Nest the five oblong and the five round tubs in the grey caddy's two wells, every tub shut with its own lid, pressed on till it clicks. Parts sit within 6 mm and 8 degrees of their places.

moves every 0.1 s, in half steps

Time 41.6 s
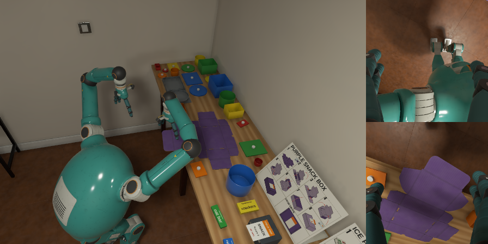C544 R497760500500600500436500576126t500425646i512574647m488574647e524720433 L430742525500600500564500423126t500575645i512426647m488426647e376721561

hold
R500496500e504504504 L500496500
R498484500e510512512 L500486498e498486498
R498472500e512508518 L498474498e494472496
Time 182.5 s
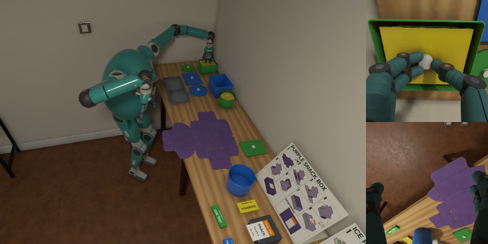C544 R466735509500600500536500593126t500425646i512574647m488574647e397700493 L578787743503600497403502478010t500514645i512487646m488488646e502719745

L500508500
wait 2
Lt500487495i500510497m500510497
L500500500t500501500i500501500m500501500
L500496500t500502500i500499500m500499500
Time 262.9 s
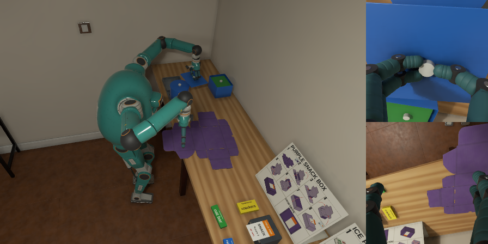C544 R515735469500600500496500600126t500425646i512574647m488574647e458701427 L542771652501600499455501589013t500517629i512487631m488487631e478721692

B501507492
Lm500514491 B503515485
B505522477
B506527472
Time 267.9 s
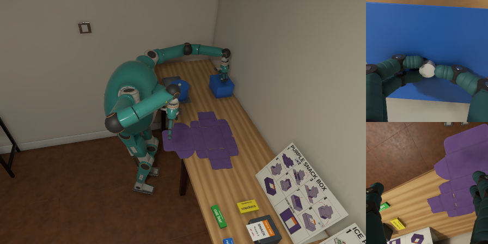C544 R501735482500600500516500599126t500425646i512574647m488574647e438701452 L600782665504600495474506596014t500518628i512488630m488487630e526731690

hold
hold
L502514502
L502500502
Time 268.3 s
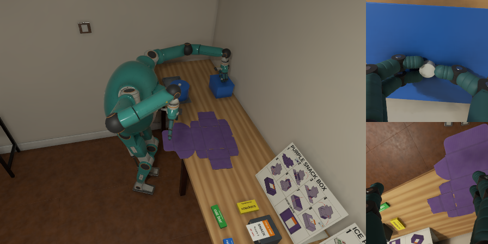C544 R501736482500600500516500599126t500425646i512574647m488574647e438701452 L600782665503600495474505596014t500518628i512488630m488487630e526731690

L500488500
L498476500e496480504
L490460500498502498500
L478448502
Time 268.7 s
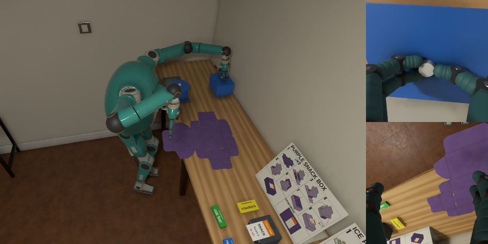C544 R502735483500600500516500599126t500425646i512574647m488574647e438701452 L599778665503600495475506597013t500517629i512487631m488487631e526729692

L454444505500506500500
L434446507500510500500
L418446507500510500500
L408442507500512502500
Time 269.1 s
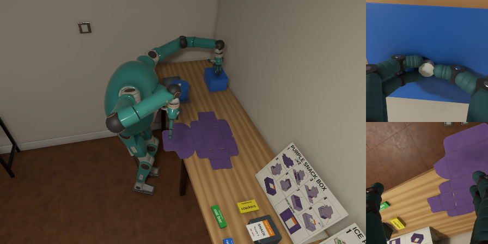C544 R502735483500600500516500599126t500425646i512574647m488574647e438701452 L586767666504600495480506598013t500517629i512487631m488487631e517723702

L404438507500512502500
L406440509500512502500
L412442507500512500500i500514491m500514491
L420448507500510500500
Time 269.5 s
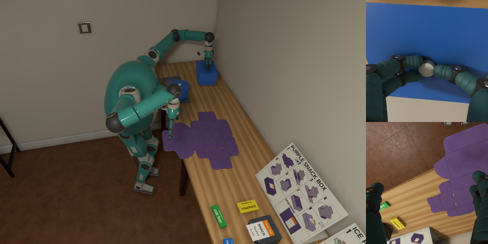C544 R502735483500600500516500599126t500425646i512574647m488574647e438701452 L563753668505600495491506599013t500517629i512487631m488487631e503715712

L432456505500508502500
L446464505498508502500
L462472502498506502500
L474480502
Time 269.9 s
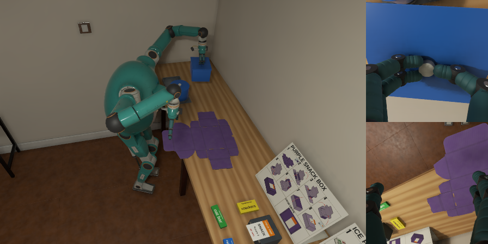C544 R501735482500600500516500599126t500425646i512574647m488574647e438701452 L552747669504600494496506600013t500517629i512487631m488487631e493710716

L486488500
hold
hold
hold
B498499502
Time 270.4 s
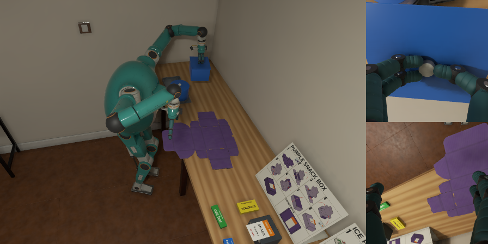C544 R502735482500600500516500599126t500425646i512574647m488574647e438701452 L551746669503600494495506600013t500517629i512487631m488487631e492709716

B489496512
B474491526
B460487540
B453484547
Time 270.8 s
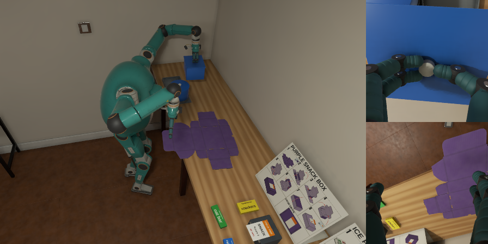C544 R500735485499600500508500600126t500425646i512574647m488574647e438701450 L536747675503600494488506599013t500517629i512487631m488487631e472709717

B452484548
B458486542
B471490530
B487495514
